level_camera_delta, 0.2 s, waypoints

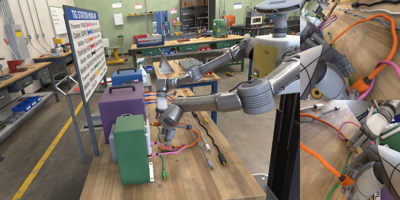R 10 578 1121, -26 97 0, 4 1 -100, 20, tips 16 32 134, 25 67 135, 7 69 135, -11 47 60. L 35 609 951, -24 97 2, -8 0 -100, 37, tips 14 -24 134, 26 -78 135, 6 -77 135, -11 -43 71. Base. Camera 650, -3 36 93, 100 9 0

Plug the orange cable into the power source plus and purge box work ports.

R500500500500500500485t499527490i498487496m499489496r500500500 L506509497500500500501t500501500i500500500m500501501r500500499 B500500500
